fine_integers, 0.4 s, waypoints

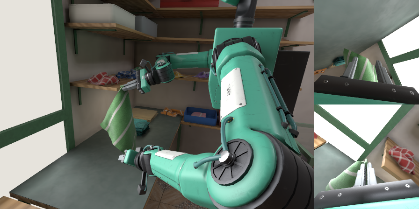R 534 103 1222, 90 15 -40, 40 -65 65, 5. L 415 291 966, 75 -46 -47, 66 57 50, 46. Base. Camera 107 832 1387, 32 -90 -28, -94 -35 5
53361,10258,122180,21163,10905,14833,455,41483,29059,96616,11190,17363,322,4625,0,0,0

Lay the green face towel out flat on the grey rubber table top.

53329,10270,122189,19357,12790,13751,424,41475,29026,96653,11219,17335,303,4625,-5,4,8
